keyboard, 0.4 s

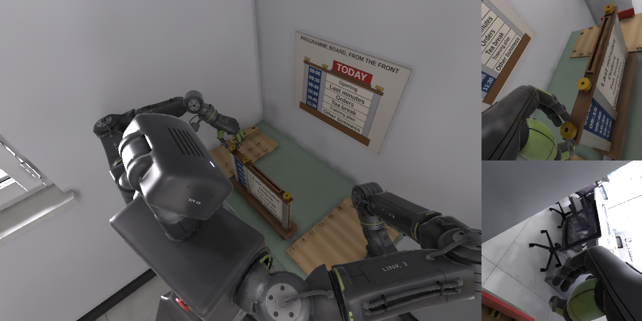R 289 799 270, -28 92 -26, 53 -8 -84, 13, tips 15 33 124, 24 61 125, 6 60 125, -10 40 66, -21 39 60. L -119 682 710, -1 100 0, -99 -1 11, 26, tips 16 -27 124, 24 -68 126, 6 -68 125, -9 -42 56, -22 -41 51. Base. Camera 939, -9 73 67, 99 12 0

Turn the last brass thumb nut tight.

L> d1 s1 q38 z2 thumb -1 2 0 index 0 -1 0 ring -1 2 8 little 0 1 5
